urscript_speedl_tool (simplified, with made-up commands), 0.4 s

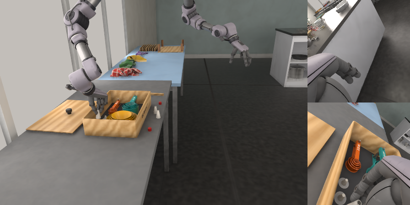R -295 479 1071, 1 100 0, 41 -1 91, 6, tips 15 35 124, 21 57 126, 5 55 126, -12 42 59, -27 39 54. L 521 362 1470, 0 100 0, -65 0 76, 96, tips 15 10 123, 26 -104 125, 5 -104 125, -11 -40 66, -27 -38 59. Base. Camera 573, -1 38 92, 100 4 0

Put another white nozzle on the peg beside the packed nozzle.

right: speedl(in_tool([0.001, 0.001, 0.011, 0.02, 0.00, -0.02]), a=5)
right: rq_move(255)
right: set_thumb([0.000, 0.000, 0.000])
right: set_index([0.000, 0.000, 0.000])
right: set_middle([0.000, 0.000, 0.000])
right: set_ring([0.000, 0.000, 0.000])
right: set_little([0.000, 0.000, 0.000])
left: speedl(in_tool([0.000, 0.000, 0.000, 0.00, 0.00, 0.00]), a=5)
left: rq_move(0)
left: set_thumb([0.000, 0.000, 0.000])
left: set_index([0.000, 0.000, 0.000])
left: set_middle([0.000, 0.000, 0.000])
left: set_ring([0.000, 0.000, 0.000])
left: set_little([0.000, 0.000, 0.000])
set_base([0.000, 0.000, 0.000])
